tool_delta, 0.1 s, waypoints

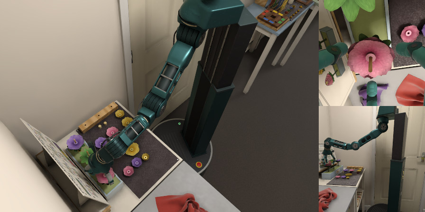R -190 1075 403, 0 100 -1, 100 0 9, 80, tips 0 -48 152, 42 24 152, -42 24 152. Base. Camera 1249, 4 81 58, 100 -5 0

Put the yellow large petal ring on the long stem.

R530519487500500500501t500500500i500500500m500501500
